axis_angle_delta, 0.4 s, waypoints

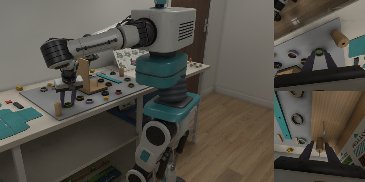R 635 -36 861, 40 -8 -91, 21 98 1, 50. L 435 270 826, 37 -19 -91, 46 89 0, 41. Base. Camera -456 1039 1359, 49 -79 -38, -85 -53 2

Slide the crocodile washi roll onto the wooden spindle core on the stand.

right position: -0.8 -1.3 8.1; rotation: 0.05 -0.14 0.99 0.8
left position: 0.0 -0.1 8.2; gripper: 3.7
base: 0.0 0.0 0.0
